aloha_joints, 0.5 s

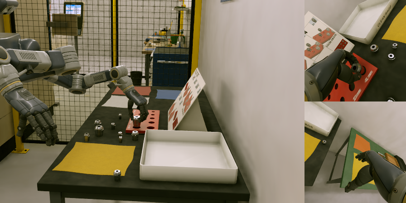R joints -19 106 69 122 -77 -98 -85, 360 -393 213, 0 0 -100, 96 -28 0, 96, tips 15 -12 123, 21 106 124, 4 106 125, -13 107 122, -28 104 102. L joints 51 65 -69 87 62 -70 1, 579 222 65, 1 0 -100, -90 45 0, 32, tips 15 -23 124, 24 -68 126, 6 -70 126, -10 -43 56, -22 -42 51. Torso joints 537. Base. Camera 721 -1202 554, -5 96 -27, 100 6 2
[0.886, 1.133, -1.202, 1.519, 1.076, -1.228, 0.011, 0.33, 0.015, -0.023, 0.124, 0.024, -0.068, 0.126, 0.006, -0.070, 0.126, -0.010, -0.043, 0.056, -0.022, -0.042, 0.051, -0.333, 1.844, 1.197, 2.122, -1.343, -1.707, -1.488, 1.00, 0.015, -0.012, 0.123, 0.021, 0.106, 0.124, 0.004, 0.106, 0.125, -0.013, 0.107, 0.122, -0.028, 0.104, 0.102, 0.537, 0.000, 0.000, 0.000]

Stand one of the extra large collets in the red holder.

[0.890, 1.107, -1.216, 1.516, 1.057, -1.209, 0.003, 0.18, 0.017, -0.044, 0.119, 0.022, -0.056, 0.123, 0.006, -0.060, 0.122, -0.010, -0.044, 0.055, -0.022, -0.042, 0.051, -0.333, 1.844, 1.198, 2.122, -1.343, -1.707, -1.489, 1.00, 0.015, -0.012, 0.123, 0.021, 0.106, 0.124, 0.004, 0.106, 0.125, -0.013, 0.107, 0.122, -0.028, 0.104, 0.102, 0.537, 0.000, 0.000, 0.000]
